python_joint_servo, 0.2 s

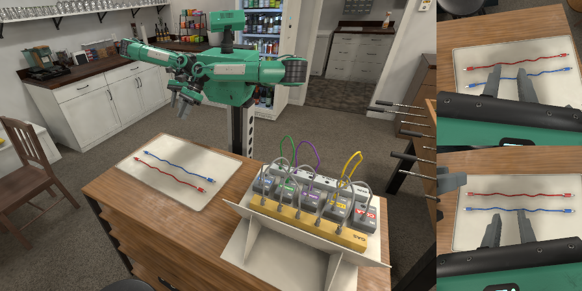R joints 117 27 -96 124 74 -81 91, 519 -27 328, 61 10 -79, 16 -99 0, 27. L joints 114 37 -99 117 75 -69 66, 595 75 329, 58 -20 -79, -33 -94 -1, 27. Torso joints 696. Base. Camera 1239 697 775, -68 -46 -57, -53 85 -5
right.servo_j([2.035, 0.467, -1.682, 2.170, 1.298, -1.411, 1.591])
right.gripper.move(0.027)
left.servo_j([1.989, 0.653, -1.720, 2.047, 1.309, -1.203, 1.147])
left.gripper.move(0.027)
torso.move(0.696)
base.move(0.000, 0.000, 0.000)

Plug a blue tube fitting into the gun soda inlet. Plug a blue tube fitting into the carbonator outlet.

right.servo_j([2.035, 0.463, -1.682, 2.168, 1.299, -1.411, 1.592])
left.servo_j([1.989, 0.657, -1.720, 2.050, 1.309, -1.202, 1.146])
base.move(0.003, -0.011, 0.001)
